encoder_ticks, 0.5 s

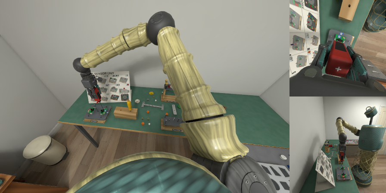R joints 118 11 55 89 -58 -66 3, 771 80 229, -1 -1 -100, -85 53 1, 42. Torso joints 673. Base. Head -24 44. Camera 127 -35 725, 66 -30 -69, -41 -91 0
3396,2173,2668,3057,1391,1301,2085,42,673,0,0,2048,1770,2547

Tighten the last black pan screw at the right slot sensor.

3393,2171,2663,3060,1388,1310,2087,32,673,0,0,2048,1771,2547
